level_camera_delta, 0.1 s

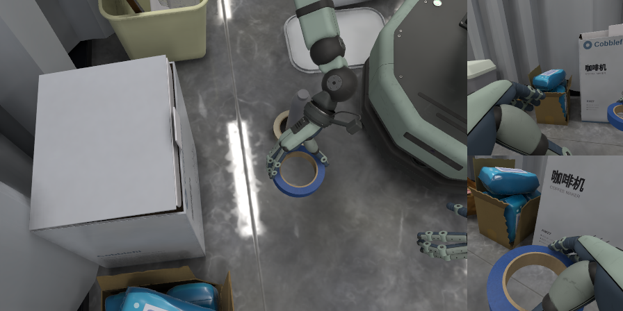R 124 864 322, 11 81 -58, -98 -1 -20, 81, tips 13 -23 97, 18 96 101, 3 95 103, -10 94 101. L 346 740 177, -62 66 43, 72 26 64, 81, tips 13 10 103, 18 -89 104, 3 -89 105, -11 -90 102. Camera 1086, -1 92 38, 100 1 0

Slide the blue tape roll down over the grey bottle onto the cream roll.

R504474549500494500500t496514505i499476506m501487502r501489503 L500500500500500500500
